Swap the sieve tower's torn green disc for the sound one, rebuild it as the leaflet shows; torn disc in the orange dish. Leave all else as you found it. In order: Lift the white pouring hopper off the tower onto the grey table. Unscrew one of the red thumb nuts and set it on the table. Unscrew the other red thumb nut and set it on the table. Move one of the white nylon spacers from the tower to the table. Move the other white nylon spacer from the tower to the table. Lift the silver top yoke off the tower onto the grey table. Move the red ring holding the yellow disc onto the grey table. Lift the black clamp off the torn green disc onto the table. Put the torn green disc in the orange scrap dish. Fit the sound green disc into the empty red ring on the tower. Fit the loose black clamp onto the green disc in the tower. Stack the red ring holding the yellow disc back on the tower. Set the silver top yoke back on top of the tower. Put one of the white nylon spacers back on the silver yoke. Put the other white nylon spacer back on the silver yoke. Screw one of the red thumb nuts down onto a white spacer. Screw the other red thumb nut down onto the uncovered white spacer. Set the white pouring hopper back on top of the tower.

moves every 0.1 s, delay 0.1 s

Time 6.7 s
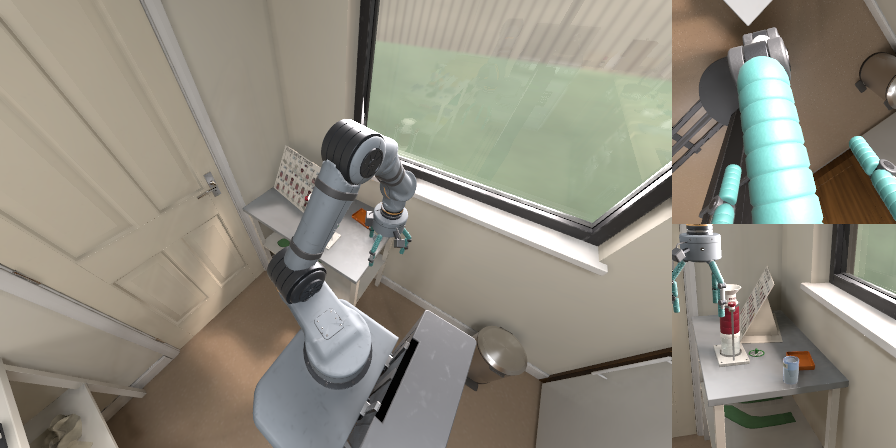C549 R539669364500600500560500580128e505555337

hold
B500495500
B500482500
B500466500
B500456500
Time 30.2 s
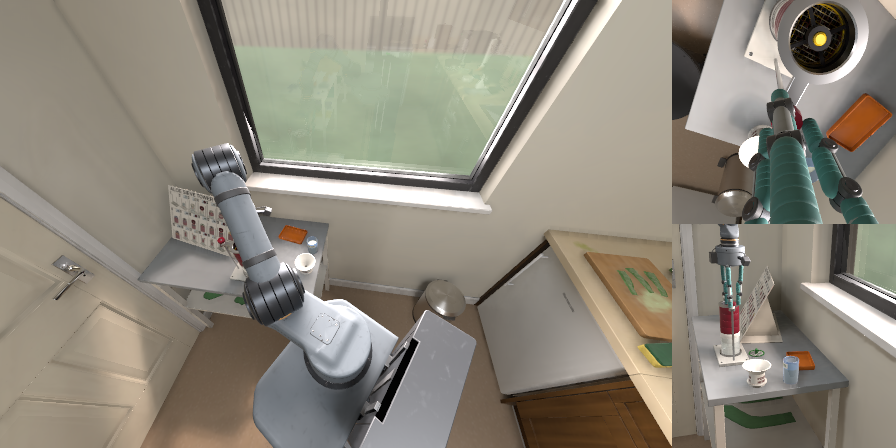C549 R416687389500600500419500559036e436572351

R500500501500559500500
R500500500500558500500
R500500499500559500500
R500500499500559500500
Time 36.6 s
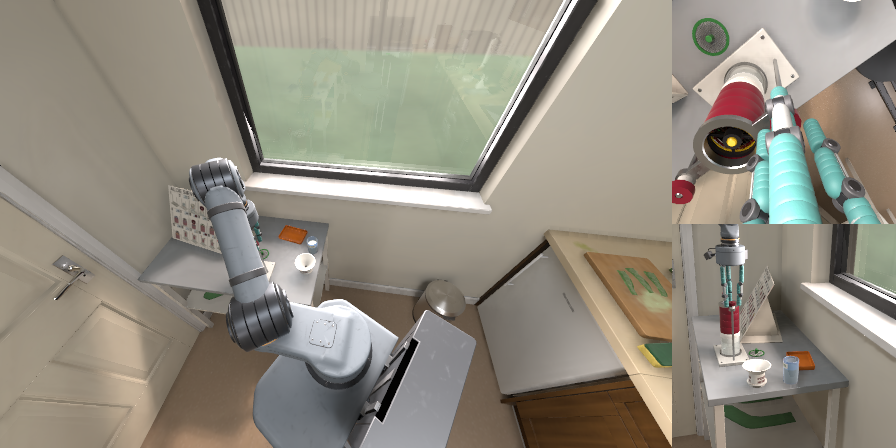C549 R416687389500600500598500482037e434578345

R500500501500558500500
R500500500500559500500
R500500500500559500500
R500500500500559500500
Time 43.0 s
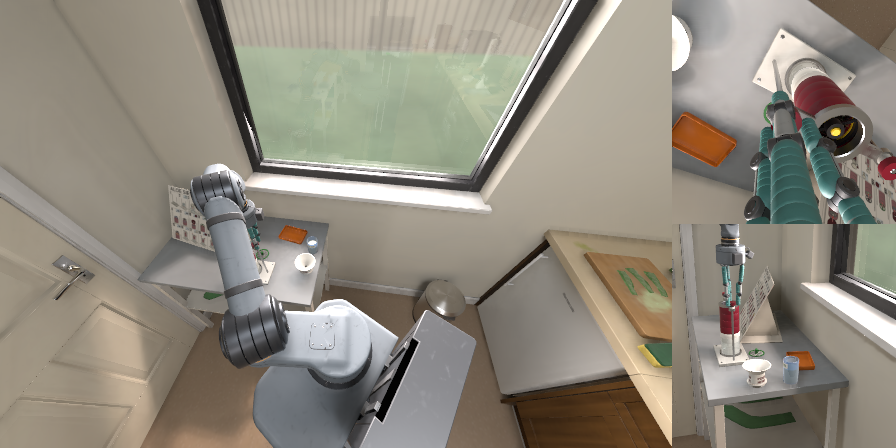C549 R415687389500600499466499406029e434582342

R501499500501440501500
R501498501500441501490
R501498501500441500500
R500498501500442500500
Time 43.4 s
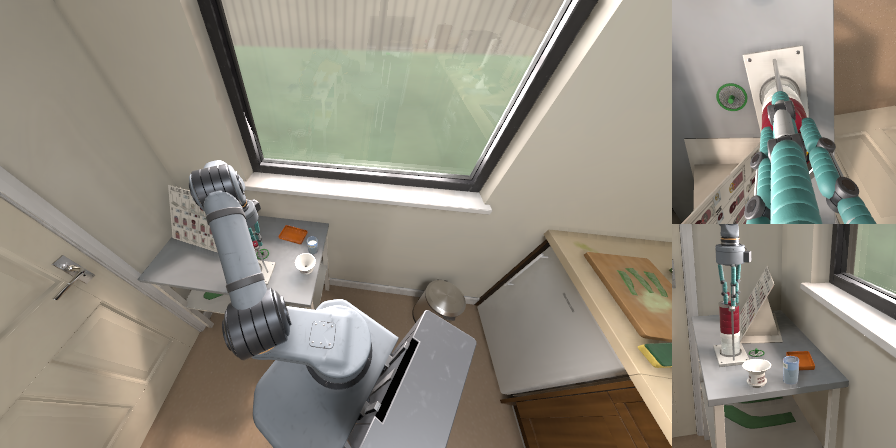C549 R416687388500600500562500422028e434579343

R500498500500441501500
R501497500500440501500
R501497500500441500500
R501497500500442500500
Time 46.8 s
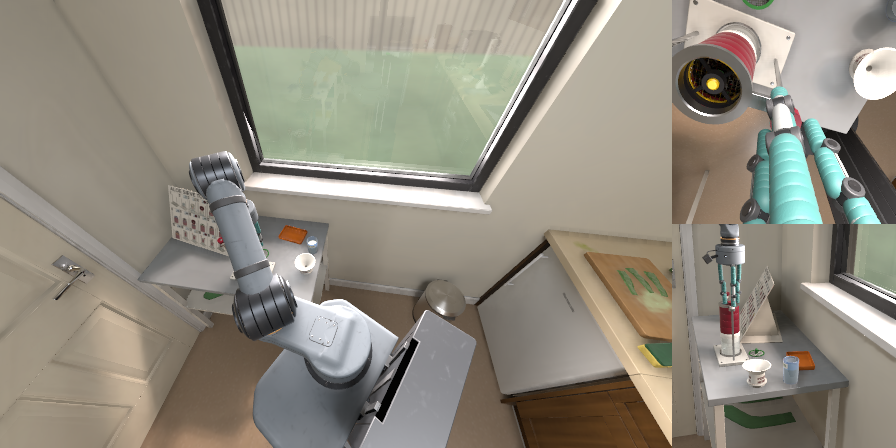C549 R415687389500600500568500573037e435575347

R500500500500559500500e499506493
R500500500499550500485
R500499500500509500500
R500499500500465500500
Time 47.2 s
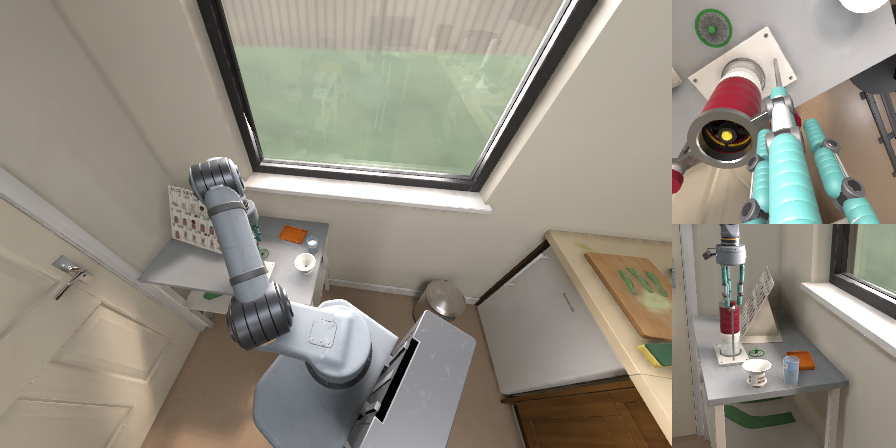C549 R416687389500600500600500497036e435577345

R500499500500445500500
R500499500500441500500
R500499500501441500500
R500499500500440500500
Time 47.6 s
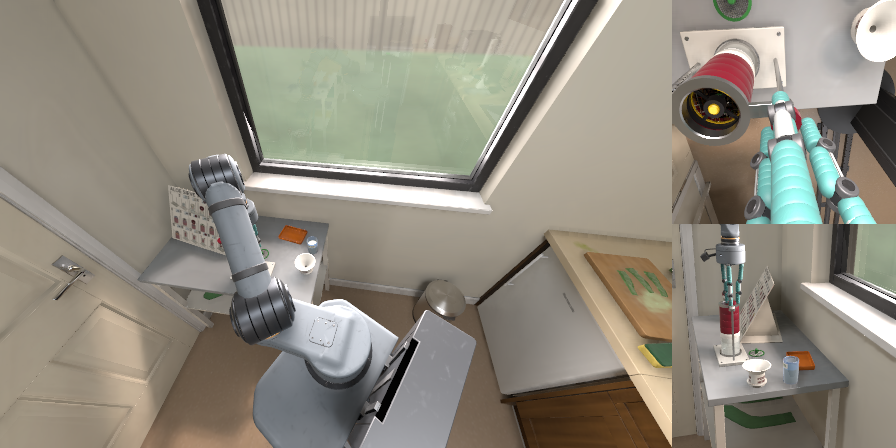C549 R415686389500600500572500570028e435575347

R500498500500440500490
R501499500500442500500
R500500500500442500500
R500500500500441500500
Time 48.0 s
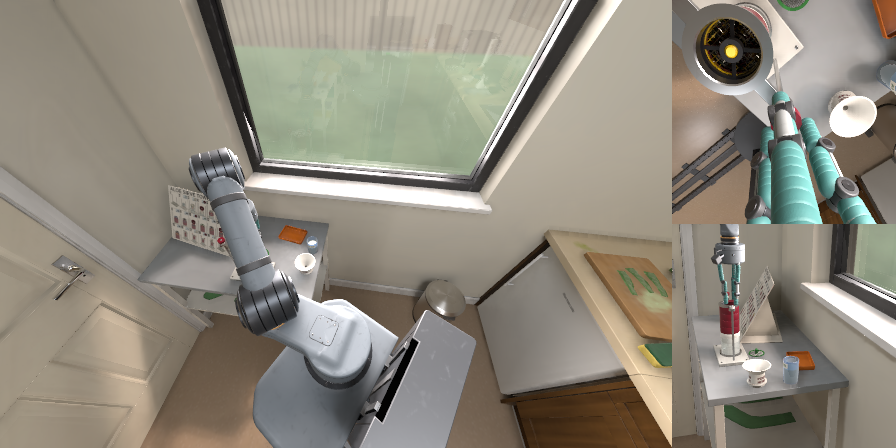C549 R415686388500600500501500600028e435573348

R500500500500441500500
R500500500500442501500e502499502
R500500500500441500500
R500499500500445500500
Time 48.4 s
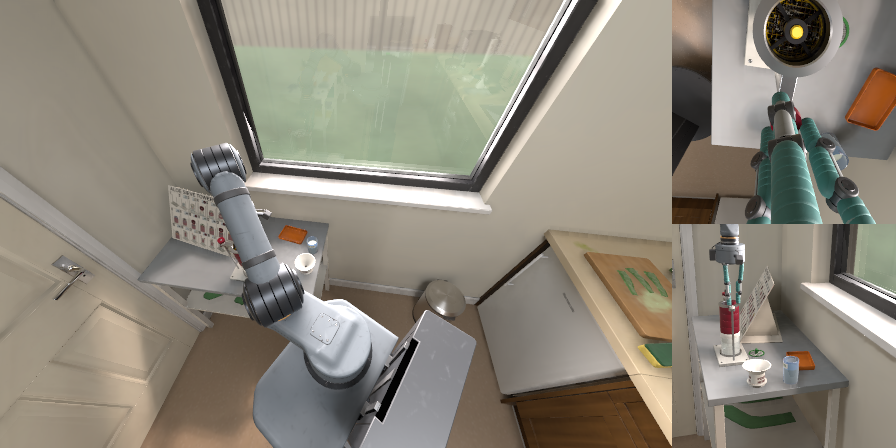C549 R415686388500600500423500564028e436572350

R500500500500466500500
R500500500500488500500
R500500500
R500500500500500500500
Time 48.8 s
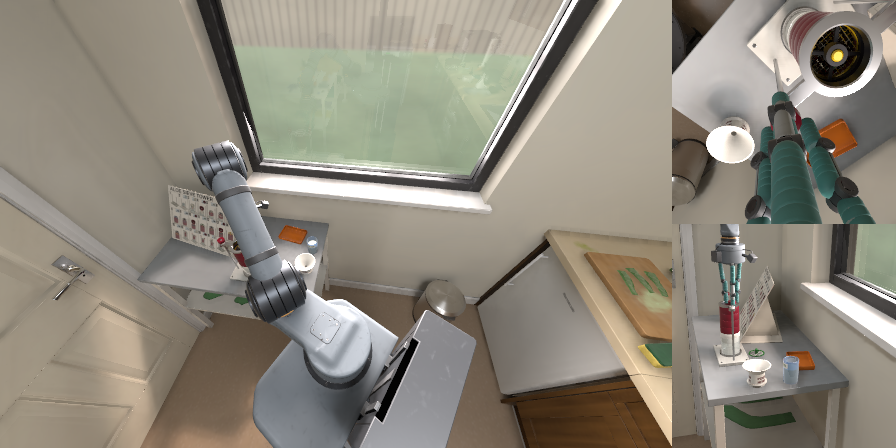C549 R415686388500600500401500516028e436571351

hold
hold
R500488500
R501477502500502500500
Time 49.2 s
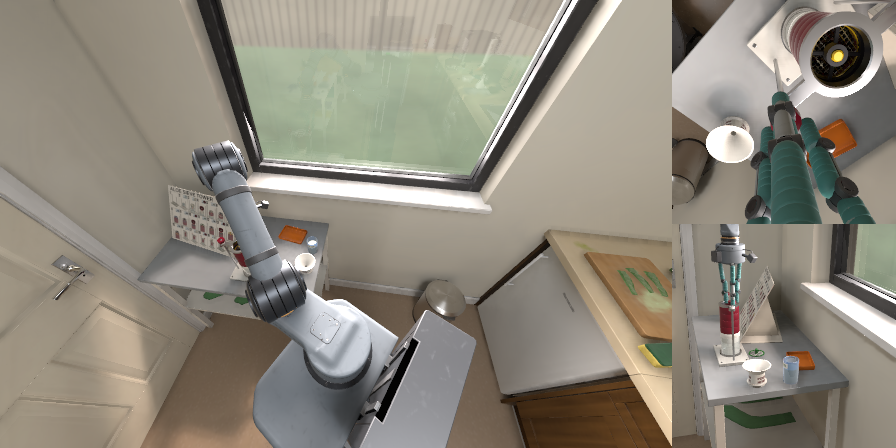C549 R415686389500600500401500516028e436571351

R504478512500511500500
R508488525500522500500
R512505534499530500500
R514521536499535500500
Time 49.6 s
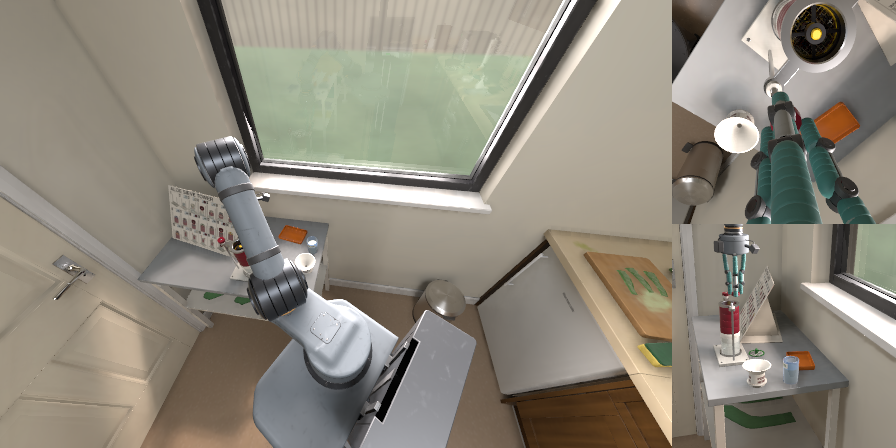C548 R417677394500600500405500533028e439569352

R514534530500538500500
R512542521501538500500
R511546513502537500500
R510547508502537500500
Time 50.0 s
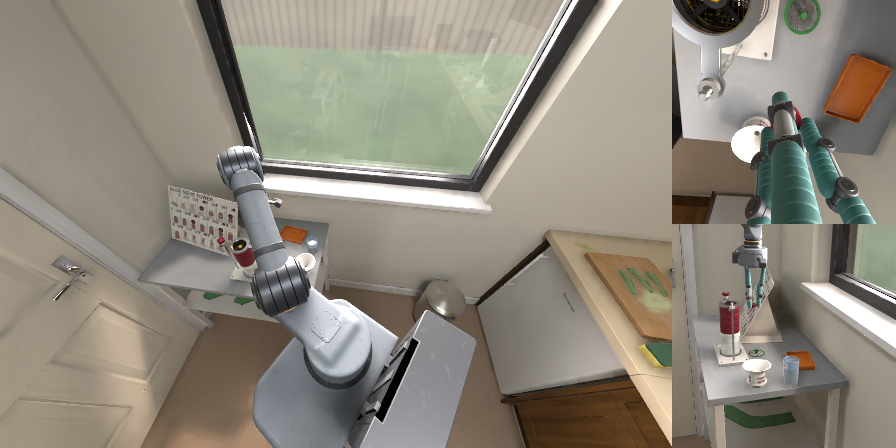C549 R423691406500600498437502578028e441582363

R509549504501538500500
R509549500501538500500
R508549496501537500500
R508548493501537500500e500535500
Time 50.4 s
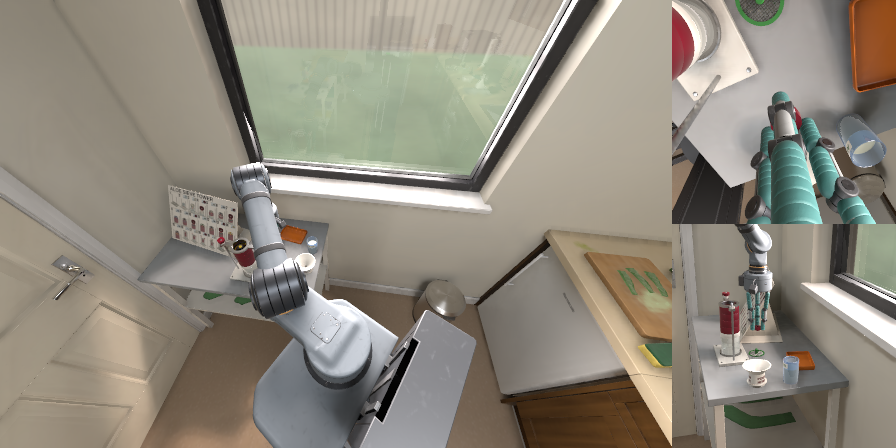C549 R428712408500600499489501599028e442597369

R508547489501537500500
R507545485501537500500
R506536483501531500500
R505527483501524500500
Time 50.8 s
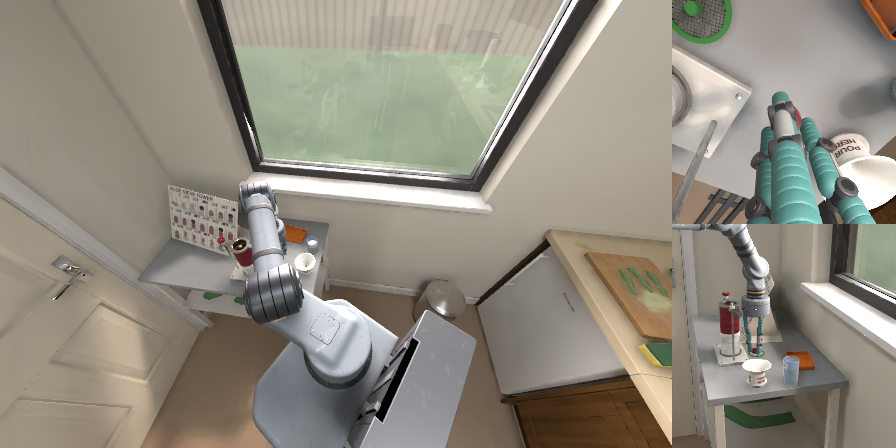C549 R431732404500600499544501590028e442612369

R502521489500514500500
R500517496
R500512501
R500509501
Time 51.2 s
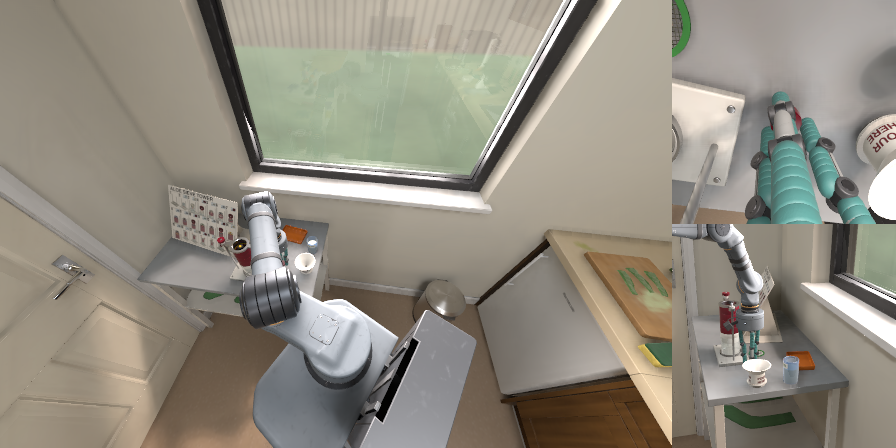C549 R432742399500600500564500577028e441619368

R500505500
R500503499
R500502500
hold
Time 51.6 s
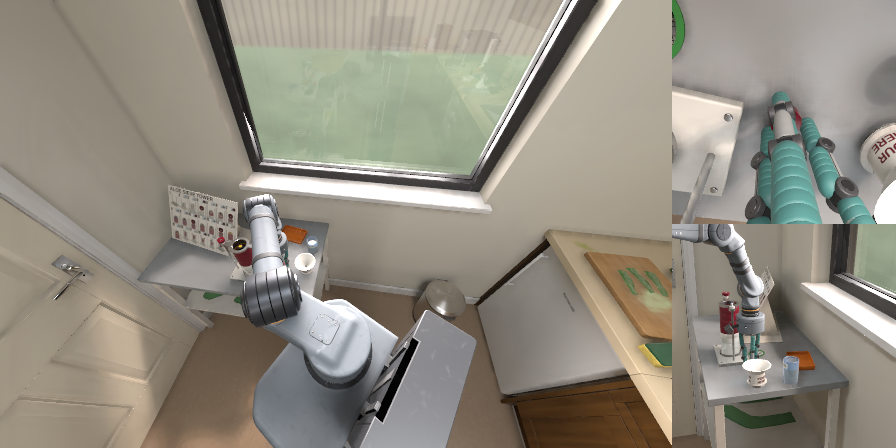C549 R432745400500600500563500577028e441622368

hold
R500502500500500500510
R500502500500500500507
hold
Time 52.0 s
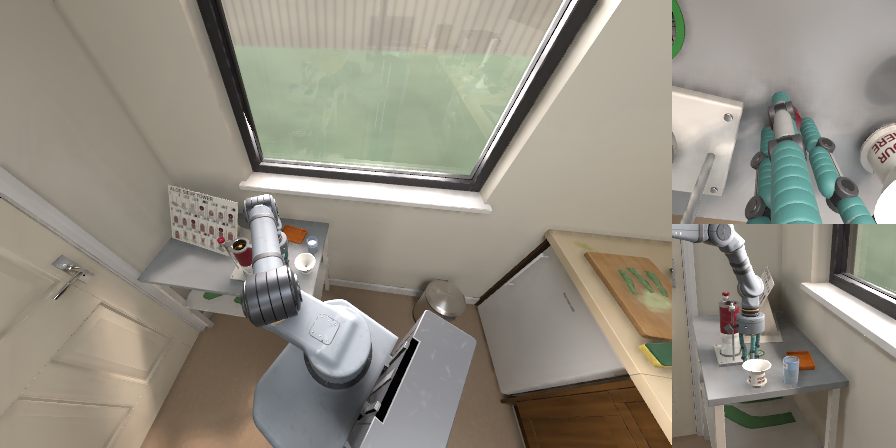C549 R432745399500600500563500577029e441622368

R500500500
R500495500500500500503
R500486500
R500476502500504500507
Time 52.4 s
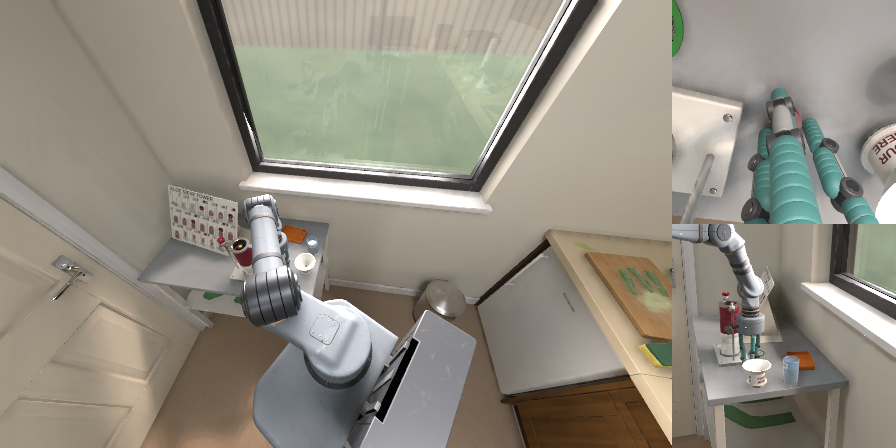C549 R432744399500600500563500577037e442619368

R499470505500513500500
R498463508500521499500
R498456510499526499500
R496452512499529500500e502469492
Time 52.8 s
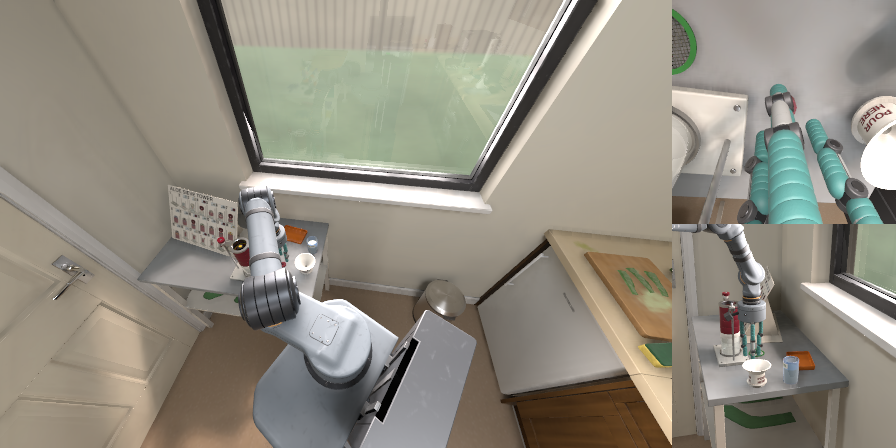C549 R432729402500600500579500561042e442607366

R495451512500530500500e500473491
R493451510500529500500
R490451510499529500500
R487453508499529500500
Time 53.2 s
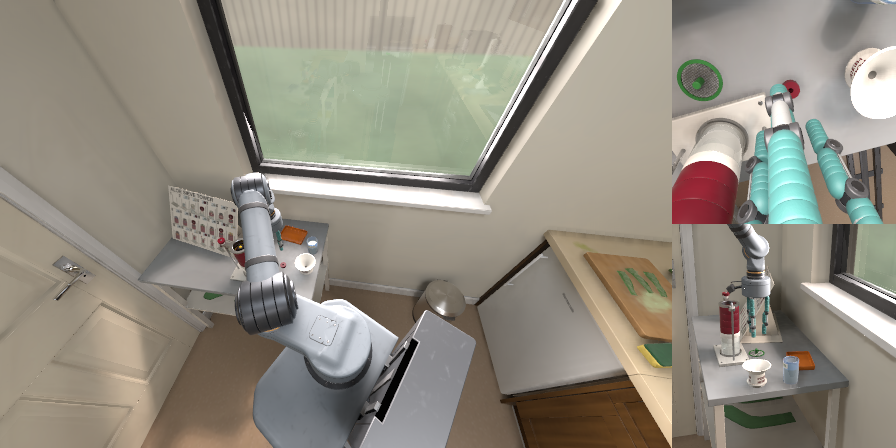C549 R430709407500600501598500521042e442596363

R482453507499530499500
R476457503499529499500
R468462498500529500500
R462470493500529500500
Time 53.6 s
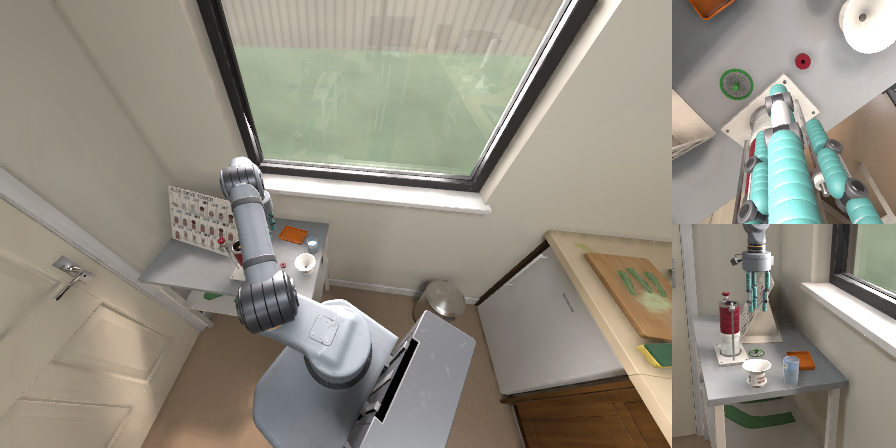C549 R422691409500600500598500481042e439589360

R456477488499529500500
R453485485499530500500
R453491483500530500500
R453495481500529500500
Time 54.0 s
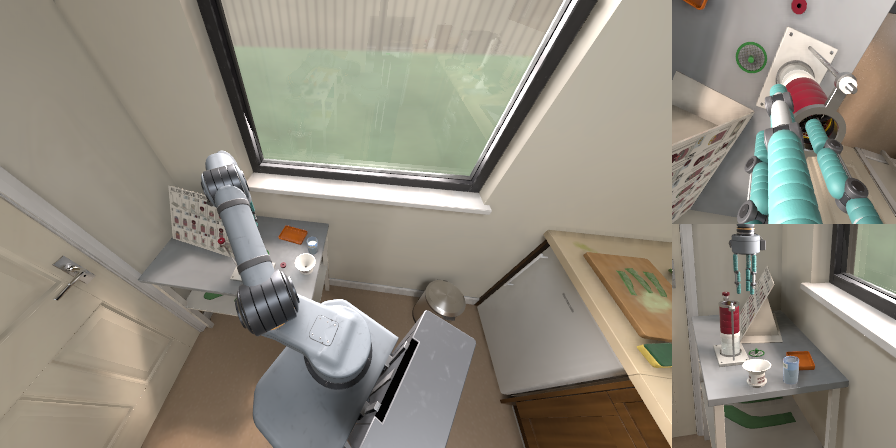C549 R404680405500600500580500440042e430589355

R453497479500529500500
R457499480500527500500
R465500484500523500500
R478500491500515500500
